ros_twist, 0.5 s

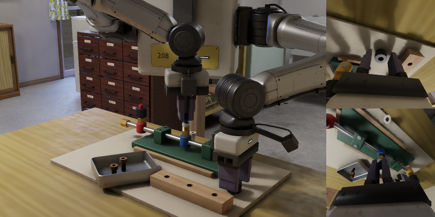R 413 70 117, 0 0 -100, -33 95 0, 10. L 560 200 36, 0 0 -100, 93 -36 0, 42. Base. Camera 1335 248 417, -93 -23 -29, -24 97 0

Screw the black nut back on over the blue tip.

right_twist: {linear: {x: 0.000, y: 0.000, z: -0.009}, angular: {x: 0.00, y: 0.00, z: 0.00}}
right_gripper: {position: 0.009}
left_twist: {linear: {x: 0.002, y: -0.001, z: -0.018}, angular: {x: 0.00, y: 0.00, z: 0.00}}
left_gripper: {position: 0.002}
cmd_vel: {linear: {x: 0.000, y: 0.000}, angular: {z: 0.000}}
